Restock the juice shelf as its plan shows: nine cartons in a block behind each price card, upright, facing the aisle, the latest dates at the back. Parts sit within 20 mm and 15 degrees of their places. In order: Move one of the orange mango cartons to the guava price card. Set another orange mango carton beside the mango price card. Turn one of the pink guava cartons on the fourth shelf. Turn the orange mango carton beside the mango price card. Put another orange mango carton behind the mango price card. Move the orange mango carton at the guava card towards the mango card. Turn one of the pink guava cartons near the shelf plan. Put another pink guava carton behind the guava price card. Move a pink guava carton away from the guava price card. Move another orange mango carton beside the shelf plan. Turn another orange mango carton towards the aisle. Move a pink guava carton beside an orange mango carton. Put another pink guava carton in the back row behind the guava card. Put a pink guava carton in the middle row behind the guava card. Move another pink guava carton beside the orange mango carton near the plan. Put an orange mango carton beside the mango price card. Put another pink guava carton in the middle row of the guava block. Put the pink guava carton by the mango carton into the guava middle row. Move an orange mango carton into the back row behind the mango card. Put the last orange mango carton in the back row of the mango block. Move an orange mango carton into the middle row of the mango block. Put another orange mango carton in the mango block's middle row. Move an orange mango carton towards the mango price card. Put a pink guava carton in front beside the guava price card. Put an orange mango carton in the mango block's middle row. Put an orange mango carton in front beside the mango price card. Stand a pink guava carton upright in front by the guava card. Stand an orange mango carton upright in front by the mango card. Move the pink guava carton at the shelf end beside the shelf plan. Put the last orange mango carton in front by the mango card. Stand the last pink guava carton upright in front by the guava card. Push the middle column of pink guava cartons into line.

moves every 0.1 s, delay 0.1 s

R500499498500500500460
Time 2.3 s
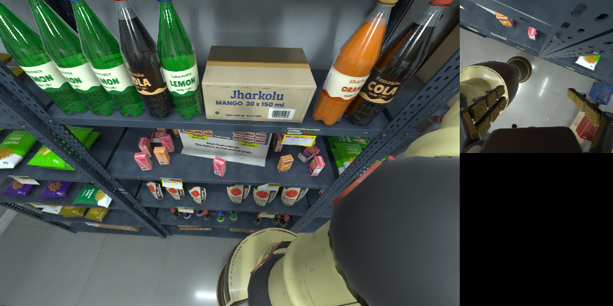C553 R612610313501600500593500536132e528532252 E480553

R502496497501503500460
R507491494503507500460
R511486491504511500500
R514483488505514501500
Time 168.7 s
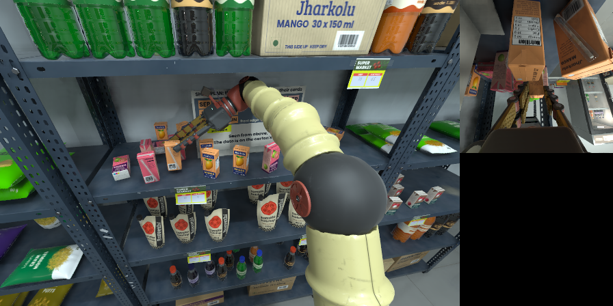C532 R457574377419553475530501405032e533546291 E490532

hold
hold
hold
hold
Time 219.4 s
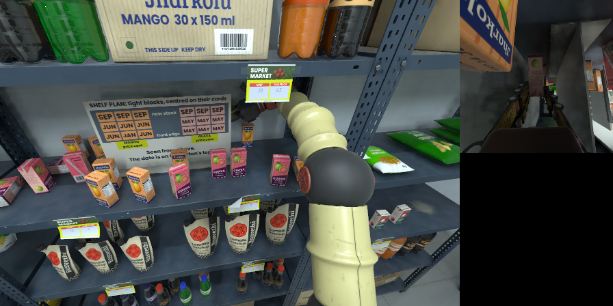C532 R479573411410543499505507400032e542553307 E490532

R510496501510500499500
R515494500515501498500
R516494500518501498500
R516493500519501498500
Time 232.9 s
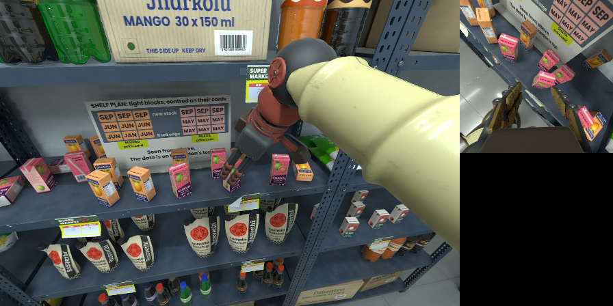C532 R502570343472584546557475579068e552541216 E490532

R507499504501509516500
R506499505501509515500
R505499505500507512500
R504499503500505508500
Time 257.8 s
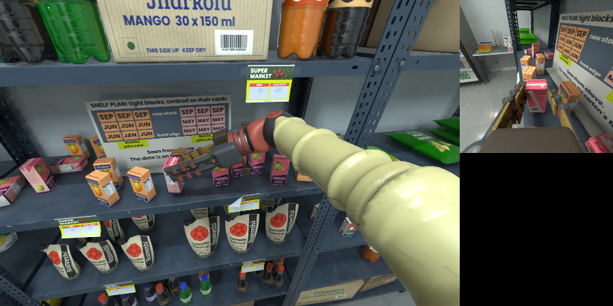C532 R462576349409542503502496600045e542539243 E490532

R503501500499494499500
hold
R501499498
hold
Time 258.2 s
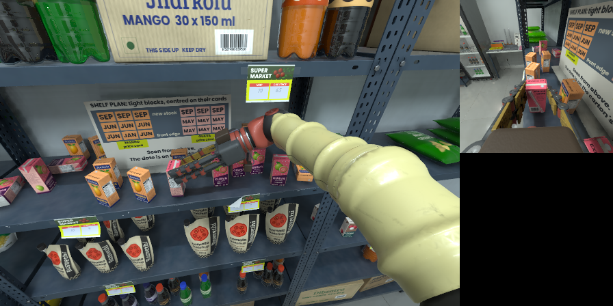C532 R463578349410543494492498600045e541539250 E490532

hold
hold
hold
hold
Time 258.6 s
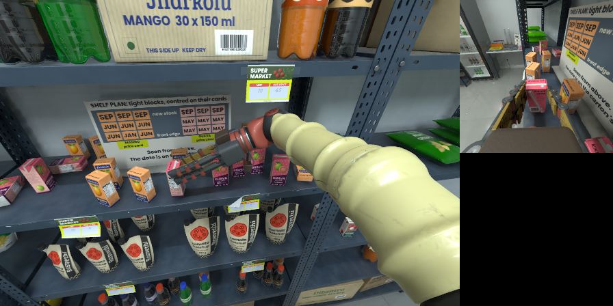C532 R463578349410543494492498600045e541539250 E490532

R503500500499497499500
R504502502498494499500
R505502503498494499500
R504502502499495499513
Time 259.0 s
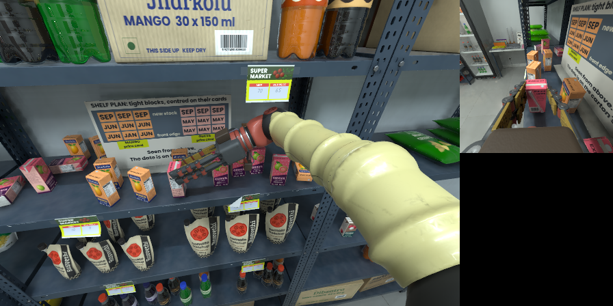C532 R464579350411544489488499599045e540539254 E490532

R503499499
R502499498500499500500
hold
hold
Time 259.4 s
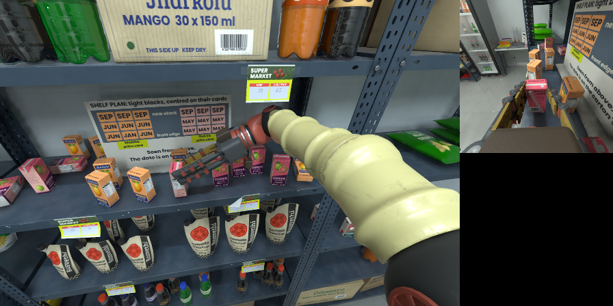C532 R465580350412545485483500599046e540540257 E490532

hold
hold
hold
R507495499501502501495
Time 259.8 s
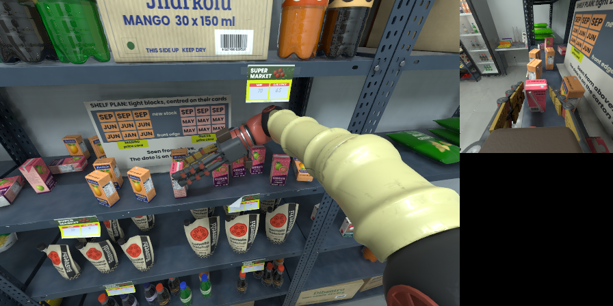C532 R465580350412545484483500599058e540540258 E490532

R513492499501503502500
R519489499502505502500
R523486501502507502500
R530481503504511503500
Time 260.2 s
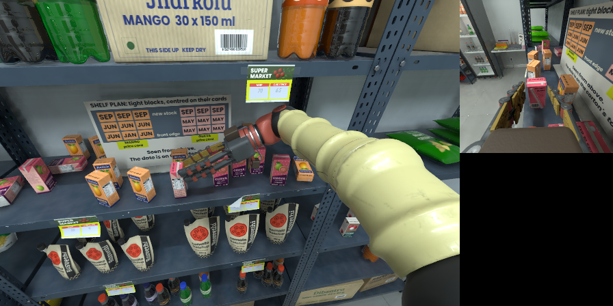C532 R471577350410543491489498599053e541539254 E490532

R536477507505514503500
R538476514506516502500
R536479523506516500500
R534483534507517498500
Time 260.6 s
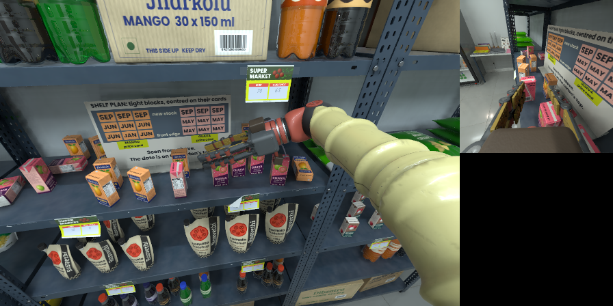C532 R485568356409539513510490599053e541539243 E490532

R533486542507518496500
R532491545507518495500
R532495547508518494500
R531501548508517493500
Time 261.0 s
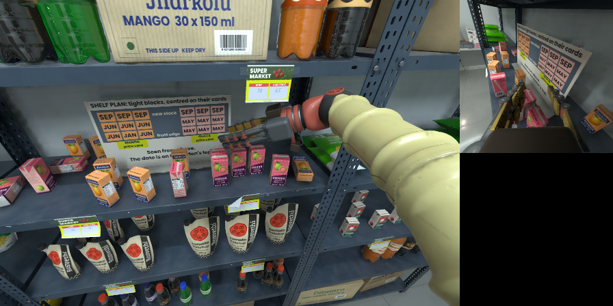C532 R499563374418542539534479592053e541539243 E490532

R529506547507516493500
R526512546505514492500
R521514544503511492500
R511512540501505494500
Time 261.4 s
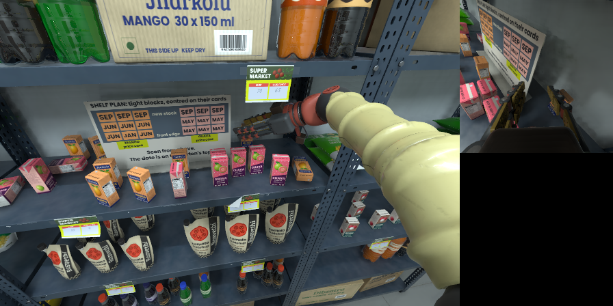C532 R511567394433546558548467581053e542539249 E490532

R500508535499499497500
R490505531497493500500
R484502527496489503500
R479500522495486505500
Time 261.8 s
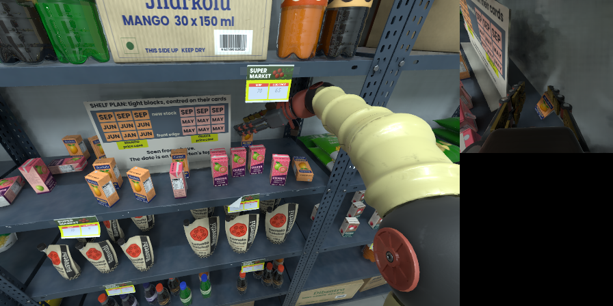C532 R510571409432550553543469585053e544540266 E490532

R475499516494484505500
R473498511493483504500
R471497507492483504500
R468497504492483504500
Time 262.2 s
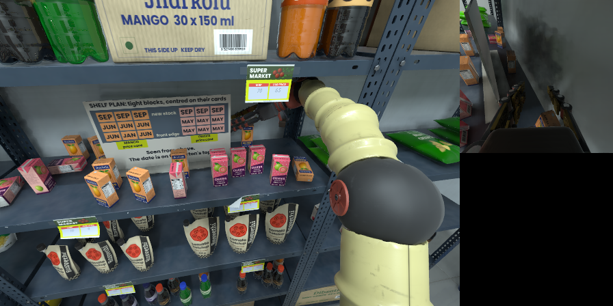C532 R499571416419551530523480595053e545546288 E490532

R466497502492483504500
R461496498492483503500
R457496493493484502500
R453495488495487502500
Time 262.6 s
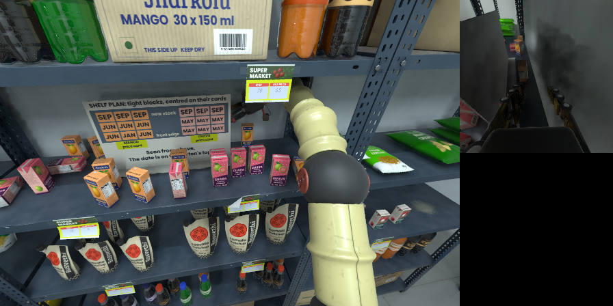C532 R483570417413550502499493600053e543556310 E490532

R453495485496490501500
R461497485497494501500
R472501488498496501500
R487500492
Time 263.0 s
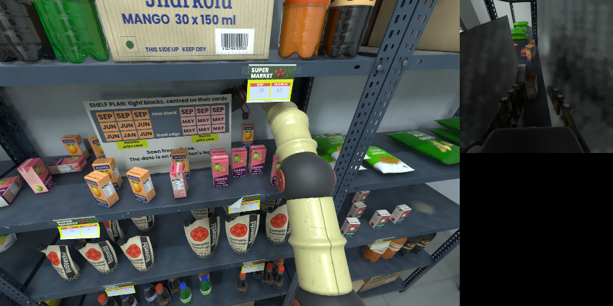C532 R465570412414549488486499599053e536562318 E490532

hold
hold
hold
hold
